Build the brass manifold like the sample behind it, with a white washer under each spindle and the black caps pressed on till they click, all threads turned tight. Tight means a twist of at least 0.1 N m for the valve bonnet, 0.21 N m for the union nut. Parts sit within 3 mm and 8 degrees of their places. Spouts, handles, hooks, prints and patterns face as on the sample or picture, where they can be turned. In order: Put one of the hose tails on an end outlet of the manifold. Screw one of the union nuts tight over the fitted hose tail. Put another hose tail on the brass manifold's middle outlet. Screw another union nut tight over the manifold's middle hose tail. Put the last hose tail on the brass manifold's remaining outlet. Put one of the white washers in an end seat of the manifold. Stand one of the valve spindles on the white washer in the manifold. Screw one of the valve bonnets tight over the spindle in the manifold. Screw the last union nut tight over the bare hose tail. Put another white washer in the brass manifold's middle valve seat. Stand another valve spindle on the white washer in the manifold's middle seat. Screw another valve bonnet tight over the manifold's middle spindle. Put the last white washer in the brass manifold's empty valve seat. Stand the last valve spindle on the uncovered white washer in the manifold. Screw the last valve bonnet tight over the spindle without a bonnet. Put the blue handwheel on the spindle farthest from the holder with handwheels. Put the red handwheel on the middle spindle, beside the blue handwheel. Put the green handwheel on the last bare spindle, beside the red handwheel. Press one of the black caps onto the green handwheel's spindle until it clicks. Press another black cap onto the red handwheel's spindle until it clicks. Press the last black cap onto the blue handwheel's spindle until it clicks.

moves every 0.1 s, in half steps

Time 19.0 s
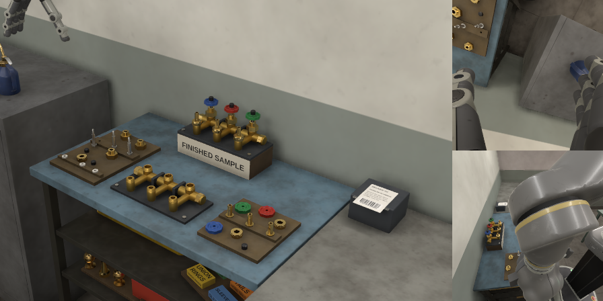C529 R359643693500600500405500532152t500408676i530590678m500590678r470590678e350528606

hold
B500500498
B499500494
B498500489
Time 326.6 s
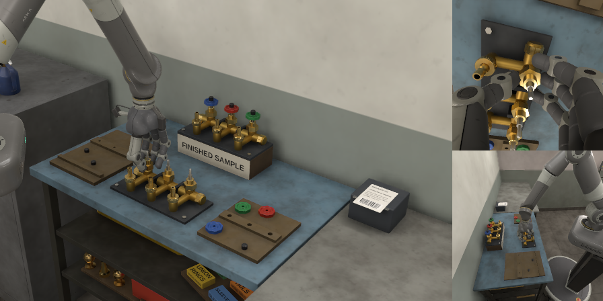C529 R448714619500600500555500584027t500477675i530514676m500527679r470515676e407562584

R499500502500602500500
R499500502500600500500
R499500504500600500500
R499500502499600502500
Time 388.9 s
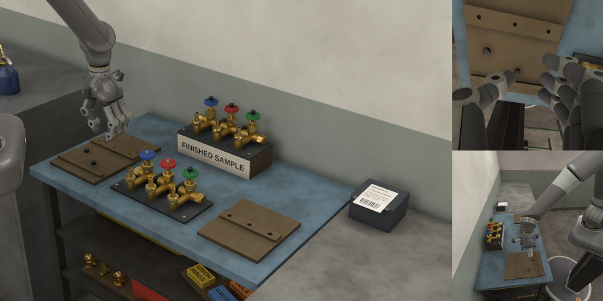C529 R412703646500600500587499451037t500469676i530529678m500529678r470529678e370558599

R427536554502510501500
R436542545502508501500
R451544535502506501500
R470542523502506501500
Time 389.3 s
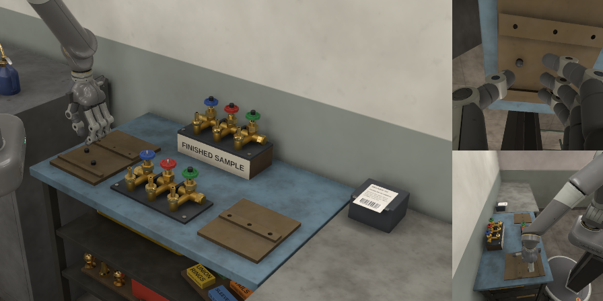C529 R398712657501600500584499445037t500469676i530529678m500529678r470529678e363564607

R485536512
R494522504500502500500
hold
R500500500
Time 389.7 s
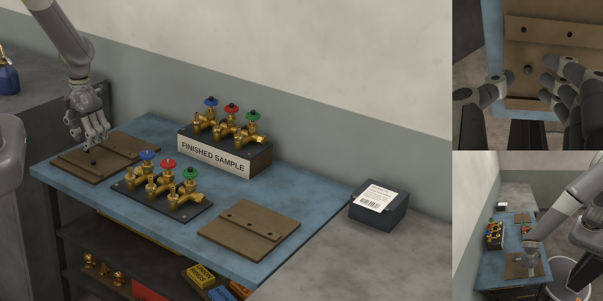C529 R396717658501600500582499443037t500469676i530529678m500529678r470529678e363568611

hold
Rt500501500i500499500m500498500r500499500
R501510498t500510500i500490500m500489500r500490500
R501526498t500512500i500488500m500488500r500488500
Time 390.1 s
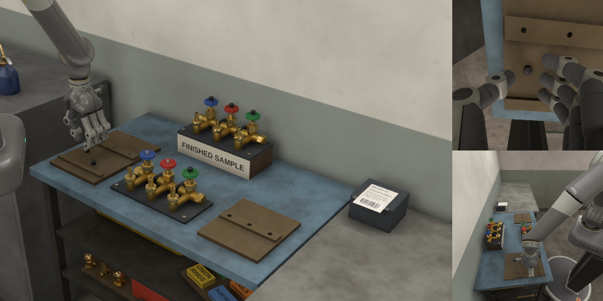C529 R396718658500600500582499443032t500471676i530527678m500526678r470527678e363568612

R500530500t500512500i500488500m500487500r500488500
R499522502502500501500t500507500i500495500m500494500r500495500
R501512498t500505500i500495500m500495500r500495500
Rt500501500i500499500m500499500r500499500
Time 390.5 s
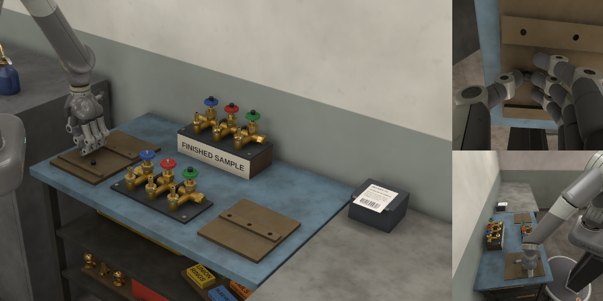C529 R396723658500600500582500443010t500482676i530516678m500515679r470516678e365571614

Rt500503498i500498499m500497498r500498499
Rt500506498i500498499m500496498r500498499
Rt500507497i500498499m500495498r500498499
Ri500498499r500498499
Rm500494498
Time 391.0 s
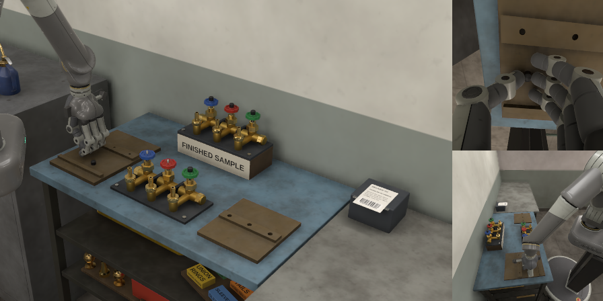C529 R396723658500600500582500443009t500483675i530513677m500516678r470513677e365571614

Rm500493498
Rt500504499m500494499
R498502499499500497500t500503499m500495499
R497504501496500494500i500500501r500500501
R500492500t500502500i500501501r500501501
R503472499
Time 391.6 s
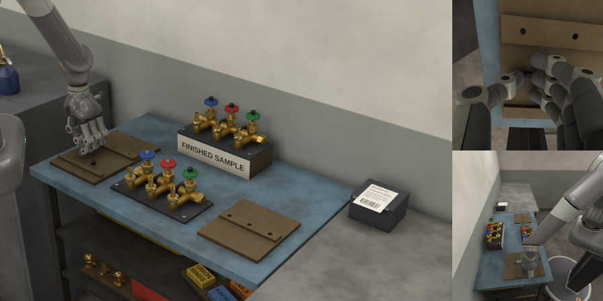C529 R396722658503600499582497443009t500483675i530513677m500516679r470513677e362571615

R518448487m500494498
R534430472t500503499
R553430460t500504499
R570442449
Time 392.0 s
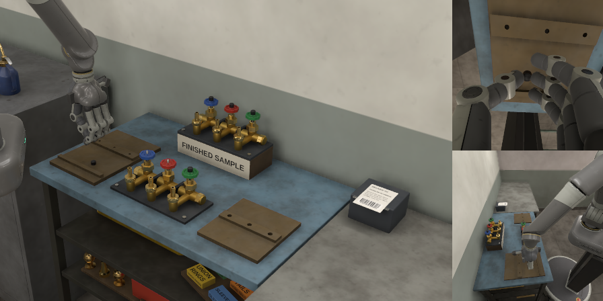C529 R402710654503600499582497443009t500482676i530513677m500515679r470513677e363562605

R579454444
R579462442i500499500r500499500
R580468440
R582472439
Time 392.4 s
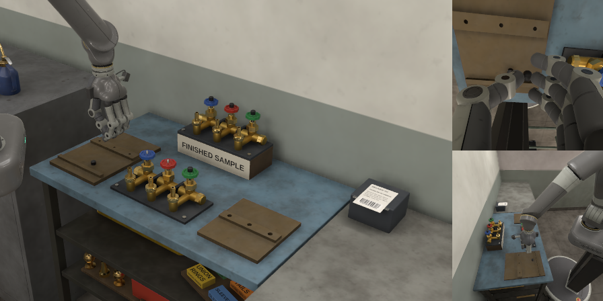C529 R421700640503600499582497443009t500483676i530513677m500515679r470513677e372556596

R583478439
R583482439
R585484438
R585488438
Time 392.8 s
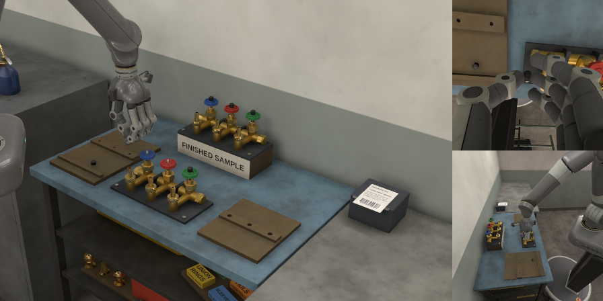C529 R440695626503600499582497444009t500483676i530512677m500515679r470512677e380555590

R584494440
R581498443
R571502447
R559506456
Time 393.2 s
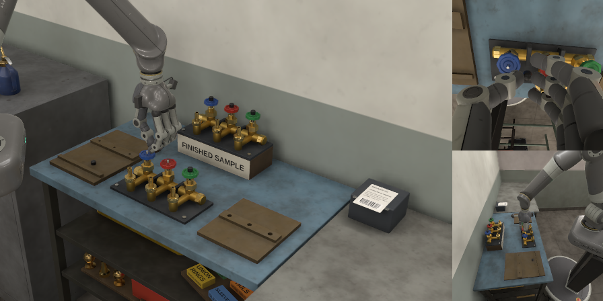C529 R458695613502600499582497443009t500483676i530512677m500515679r470512677e390556588

R544512467
R529516479
R515512488
hold
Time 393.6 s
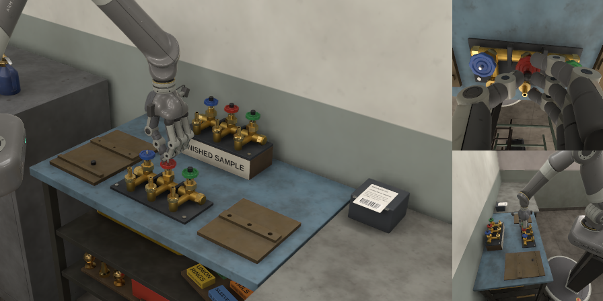C529 R465697608502600499582497443009t500483676i530512677m500515679r470512677e396559588

hold
hold
R500500500
R501502498501500503500
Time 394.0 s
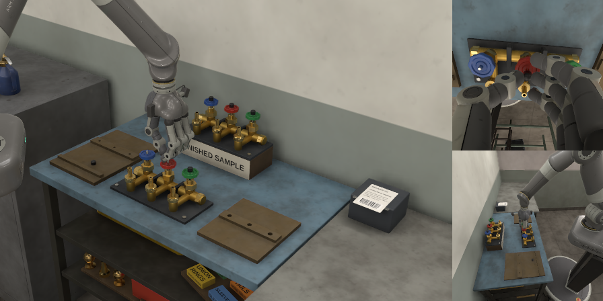C529 R465697608503600499582497443009t500483676i530512677m500515679r470512677e396559588

R503510499505500508500
R503516497509500510500
R503514497506500507500
R500510500
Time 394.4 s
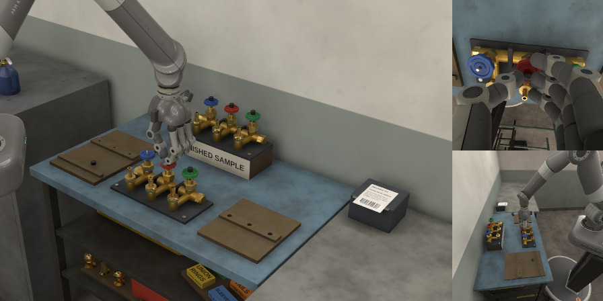C529 R465700608497600503582504443009t500483676i530512677m500515679r470512677e401560587

hold
hold
hold
hold
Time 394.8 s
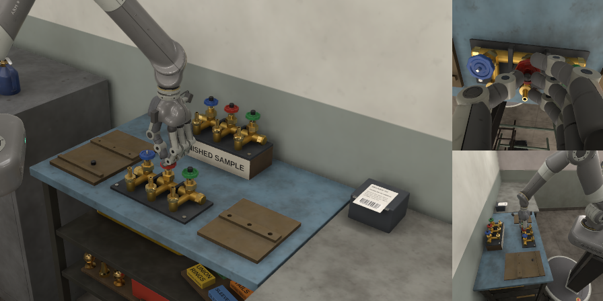C529 R465701608497600503582504443009t500483676i530512677m500515679r470512677e401561587

Rt500502499m500497499
Rt500501500m500499500
Rt500499500i500501500m500501500r500501500
Rt500497500i500503500m500502500r500503500
Rt500496500i500504500m500504500r500504500
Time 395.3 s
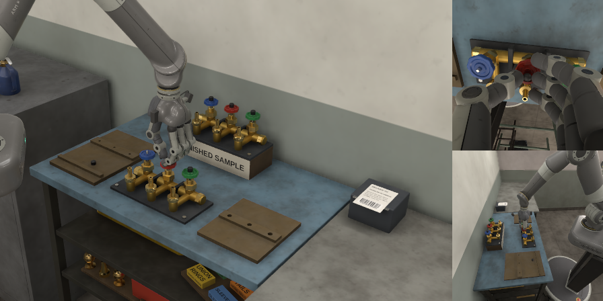C529 R465701608497600503582504443013t500481676i530514677m500517679r470514677e401561587

Rt500495500i500506500m500505500r500506500
Rt500497500
Ri500504501r500504501
R501496498m500500499
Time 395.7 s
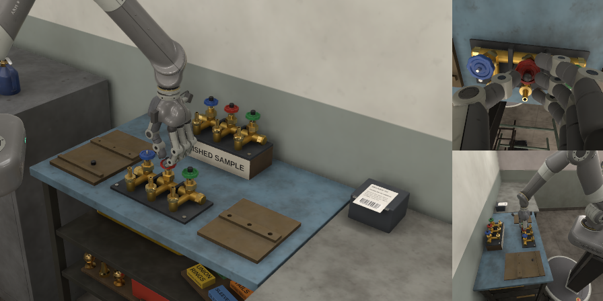C529 R465701608497600503582504443020t500478676i530519678m500521679r470519678e401561587

R501486498497500497500
R501480498494500493500i500501500r500501500
R498486499
hold
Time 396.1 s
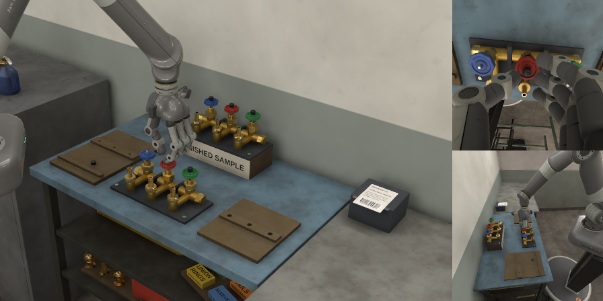C529 R465698607500600500582500443020t500477676i530520678m500520678r470520678e398559587

hold
R502500501
Rt500506500i500495500m500496500r500495500
hold
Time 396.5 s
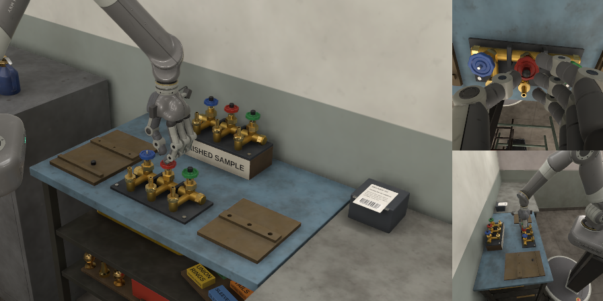C529 R465698608500600500582500443016t500480676i530518678m500519678r470518678e398559587

Rt500506500i500495500m500496500r500495500
Rt500506500i500495500m500495500r500495500
Rt500506500i500495500r500495500
Rt500506500i500495500m500495500r500495500
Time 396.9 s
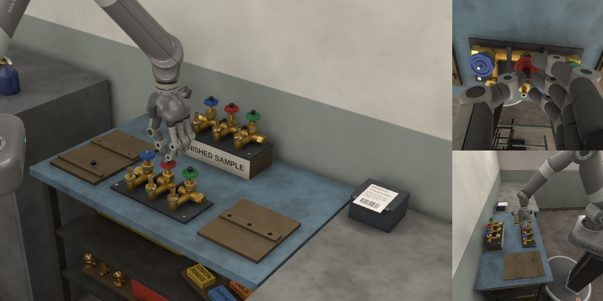C529 R465698608500600500582500443004t500487676i530512678m500514678r470512678e398559587

Rt500506500i500495500m500495500r500495500
Ri500495500m500495500r500495500
R500502500m500495500
R500506500t500504498i500498499m500498499r500498499
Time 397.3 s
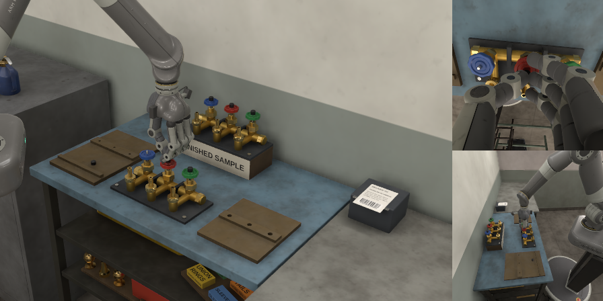C529 R465698608500600500582500443000t500490677i530507678m500510679r470507678e398559587

R500512500t500503498m500498499
R499514497m500498499
R499516497t500508497i500496499m500494498r500496499
R501520498t500515494i500493498m500491497r500493498
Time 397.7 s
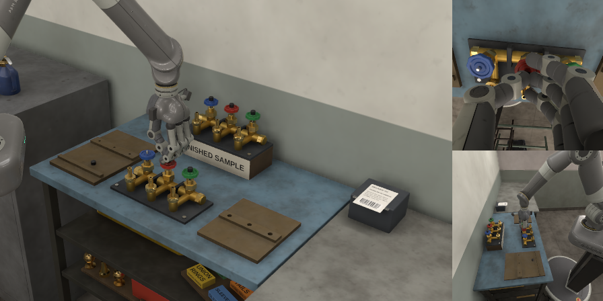C529 R465699608500600501582501443000t500492675i530505677m500511679r470505677e399560588

R501524498t500511496i500496498m500493497r500496498
R501528496t500506498i500501500m500494498r500501500
R501532496t500503499i500503501m500494498r500503501
hold
